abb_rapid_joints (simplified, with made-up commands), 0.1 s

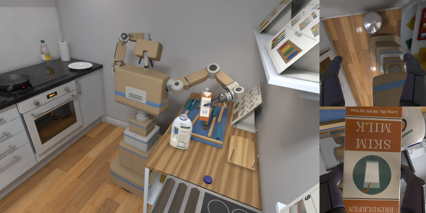R joints -50 142 -90 91 -20 105 -143, -26 -520 237, -42 80 -43, -89 -27 38, 85, tips 0 -53 146, 0 49 147. L joints 161 11 -129 89 -77 65 -118, 359 197 281, 0 0 -100, 0 -100 0, 126, tips 0 75 146, 0 -74 147. Torso joints 387. Base. Camera -1181 -714 837, 79 37 -50, 46 -89 7
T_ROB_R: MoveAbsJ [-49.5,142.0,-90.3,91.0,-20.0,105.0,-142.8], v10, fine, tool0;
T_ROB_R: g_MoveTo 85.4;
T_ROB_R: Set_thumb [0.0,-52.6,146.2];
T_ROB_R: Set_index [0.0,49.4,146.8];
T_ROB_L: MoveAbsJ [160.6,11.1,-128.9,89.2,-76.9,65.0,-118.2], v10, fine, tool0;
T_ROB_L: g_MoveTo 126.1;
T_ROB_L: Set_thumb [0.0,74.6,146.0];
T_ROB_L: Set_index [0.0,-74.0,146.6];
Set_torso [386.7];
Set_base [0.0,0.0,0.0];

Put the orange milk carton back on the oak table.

T_ROB_R: MoveAbsJ [-43.6,142.5,-87.4,89.4,-21.7,114.1,-137.2], v300, fine, tool0;
T_ROB_R: g_MoveTo 70.7;
T_ROB_R: Set_thumb [0.0,-23.3,143.5];
T_ROB_R: Set_index [0.0,9.0,138.9];
T_ROB_L: MoveAbsJ [160.8,10.9,-129.2,89.0,-77.0,65.3,-118.5], v20, fine, tool0;
Set_torso [385.4];
